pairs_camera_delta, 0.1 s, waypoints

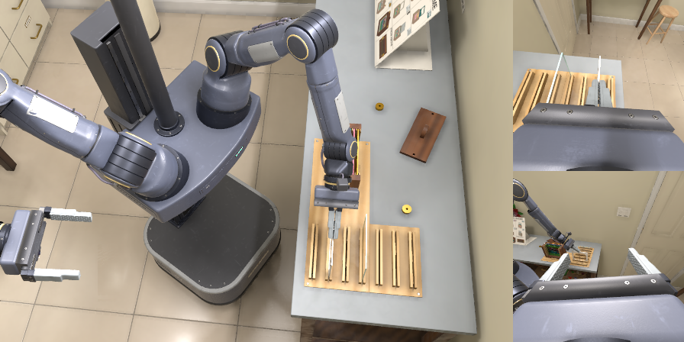R -325 135 928, 99 7 13, 3 79 -62, 110. L 199 162 1311, -6 99 15, -99 -7 11, 2. Base. Camera 2169, -6 -48 -87

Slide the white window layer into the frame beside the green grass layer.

R: position x=+0 y=-1 z=+0 rotation rx=-0.1 ry=+0.0 rz=+0.0 | L: position x=-4 y=-27 z=-49 rotation rx=-0.2 ry=+0.0 rz=-0.1 grip=-2 | base forward=+0 left=+0 turn_left=-0.1
